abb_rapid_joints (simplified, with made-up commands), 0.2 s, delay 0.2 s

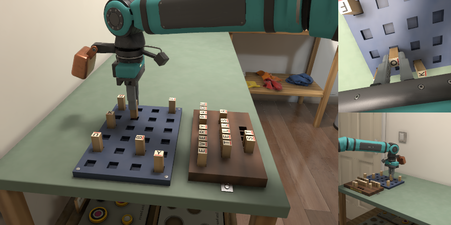R joints -25 31 67 0 82 -24, 876 381 49, 0 0 -100, -76 66 0, 17. Camera 299 655 371, 72 -49 -49, -56 -83 1
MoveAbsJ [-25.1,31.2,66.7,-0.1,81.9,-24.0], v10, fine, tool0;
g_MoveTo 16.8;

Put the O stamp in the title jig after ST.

MoveAbsJ [-24.5,25.9,69.0,-0.1,84.9,-36.2], v200, fine, tool0;
g_MoveTo 0.0;
